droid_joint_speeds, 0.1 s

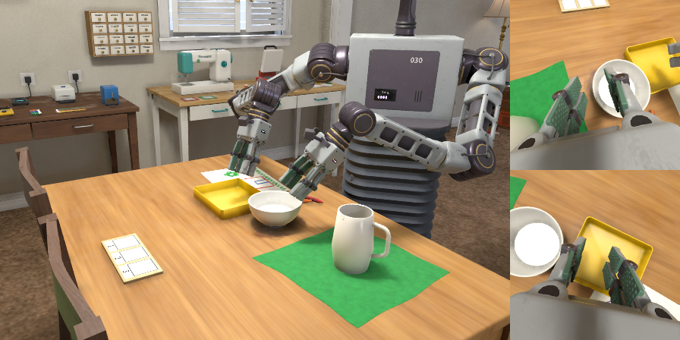R joints -30 55 28 140 -137 92 60, 419 -444 126, 41 -21 -89, -56 -82 -7, 42. L joints 46 -6 -53 85 -139 74 18, 556 -265 140, 23 -61 -76, -73 -62 28, 42. Torso joints 264. Camera 1625 -110 571, -91 -22 -34, -24 97 1

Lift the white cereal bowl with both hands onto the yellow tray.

[0.69, 0.40, -0.78, -0.10, 0.14, -0.13, 0.39, 0.63, -0.01, 0.01, -0.01, 0.00, -0.01, -0.02, 0.00, 0.62, 0.011]
